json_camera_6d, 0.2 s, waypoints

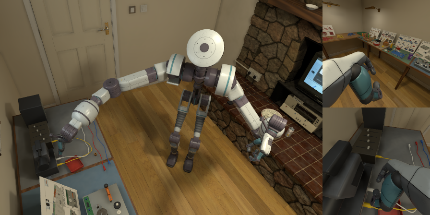R -701 321 1592, -27 94 22, -37 -31 87, 13, tips 24 35 133, 26 82 136, 9 54 92. L 520 283 1372, -63 56 53, 2 -68 73, 14, tips 24 -34 133, 26 -83 135, 8 -54 93. Base. Camera 2218, 7 -73 -68
{"right": {"position": [-0.701, 0.321, 1.592], "rotation": [-0.889, -0.155, -0.432, -0.370, -0.314, 0.874], "gripper": 0.013, "thumb": [0.024, 0.035, 0.133], "index": [0.026, 0.082, 0.136], "middle": [0.009, 0.054, 0.092]}, "left": {"position": [0.520, 0.283, 1.372], "rotation": [-0.773, -0.475, -0.421, 0.018, -0.679, 0.734], "gripper": 0.014, "thumb": [0.024, -0.034, 0.133], "index": [0.026, -0.083, 0.135], "middle": [0.008, -0.054, 0.093]}, "base": [0.000, 0.000, 0.000]}

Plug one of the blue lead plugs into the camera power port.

{"right": {"position": [-0.667, 0.287, 1.574], "rotation": [-0.883, -0.140, -0.449, -0.372, -0.376, 0.849], "gripper": 0.013, "thumb": [0.024, 0.034, 0.133], "index": [0.026, 0.082, 0.136], "middle": [0.009, 0.054, 0.092]}, "left": {"position": [0.521, 0.283, 1.372], "rotation": [-0.774, -0.474, -0.420, 0.017, -0.679, 0.734], "gripper": 0.014, "thumb": [0.024, -0.034, 0.133], "index": [0.026, -0.083, 0.135], "middle": [0.008, -0.054, 0.093]}, "base": [0.000, 0.000, 0.000]}
